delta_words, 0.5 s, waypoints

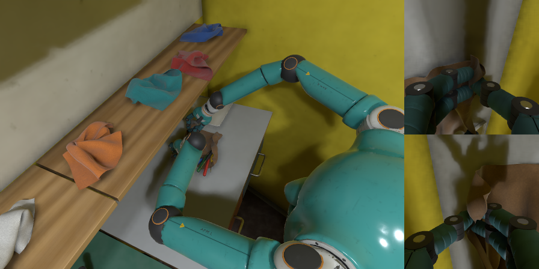R -115 783 822, -58 79 20, 72 61 -34, 0, tips 0 -6 147, 12 5 148, -12 6 148. L -169 780 666, -44 76 47, -72 -61 32, 0, tips 0 7 146, 12 -6 148, -12 -5 147. Base. Camera 1659, -5 71 70, 100 7 0

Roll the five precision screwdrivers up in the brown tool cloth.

R left 28 down 21 away 14 cw 1 tipright 1t500510496i500492496m500491496 L left 28 down 21 away 13 tipright 1 open 1t500491496i500507497m500507497
